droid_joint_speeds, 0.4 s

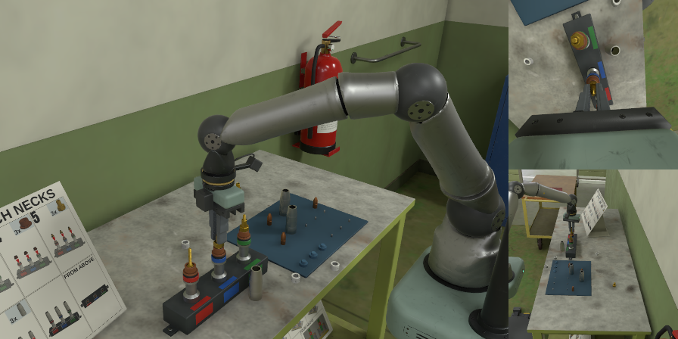R joints -73 36 -43 87 26 67 127, 439 393 974, 0 0 -100, -98 20 0, 10. Torso joints 461. Base. Camera -137 1035 1525, 55 -72 -42, -79 -61 2

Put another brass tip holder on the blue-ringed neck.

[0.00, 0.00, 0.00, 0.00, 0.00, 0.00, 0.01, 0.78, 0.000, 0.000, 0.000, 0.000]
